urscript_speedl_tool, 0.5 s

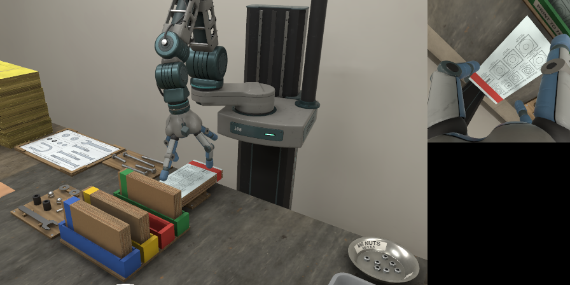R -62 516 1006, 19 98 2, -80 14 58, 111, tips 0 -64 157, 123 0 139, 0 66 157, -124 0 138. Base. Camera 620, 0 41 91, 100 -1 0

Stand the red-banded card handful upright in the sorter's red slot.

speedl(in_tool([-0.017, 0.072, -0.016, 0.90, 0.10, 0.08]), a=5)
rq_move(145)
set_thumb([0.000, 0.038, 0.000])
set_index([0.000, 0.000, 0.000])
set_middle([0.000, -0.034, 0.000])
set_ring([0.000, 0.000, 0.000])
set_base([0.000, 0.000, 0.000])
